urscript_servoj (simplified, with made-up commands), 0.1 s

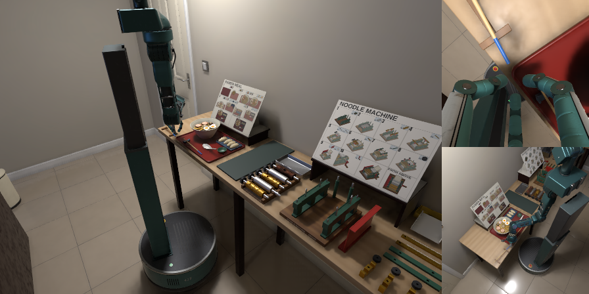R joints -71 0 97 34 -75 115, 136 341 69, 4 3 -100, 68 -74 0, 28, tips 0 -23 152, 19 11 153, -19 11 152. Torso joints 833. Base. Camera -58 -1257 836, 27 82 -50, 94 -33 -5
servoj([-1.2477, -0.0073, 1.6862, 0.5960, -1.3091, 2.0084])
rq_move(208)
set_thumb([0.000, -0.023, 0.152])
set_index([0.019, 0.011, 0.153])
set_middle([-0.019, 0.011, 0.152])
set_torso([0.833])
set_base([0.000, 0.000, 0.0000])

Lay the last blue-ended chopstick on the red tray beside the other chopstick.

servoj([-1.3124, 0.1428, 1.5257, 0.5731, -1.2620, 2.1199])
rq_move(207)
